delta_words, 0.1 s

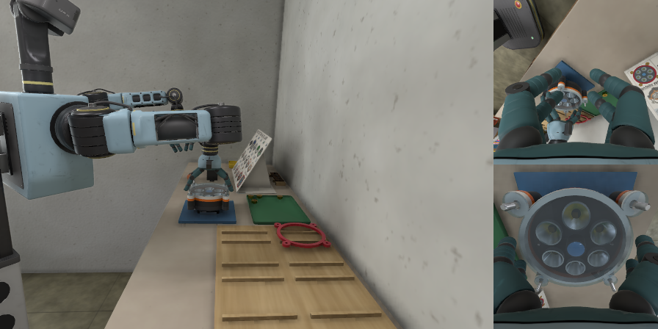R -123 324 969, 0 100 2, -99 0 -10, 112, tips 18 -82 121, 19 82 121, -19 81 122, -19 -81 122. L -263 210 1154, 20 97 -16, 66 0 75, 36, tips 18 26 130, 19 -26 131, -19 -26 131, -19 26 131. Base. Camera 422, 1 23 97, 100 -5 0

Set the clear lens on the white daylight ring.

R right 1 down 6 tipaway 0t500502501i500496502m500497502r500503502 L right 1 away 1 tipaway 0 open 1t500500500i500500500m500500500r500500500 B500500500
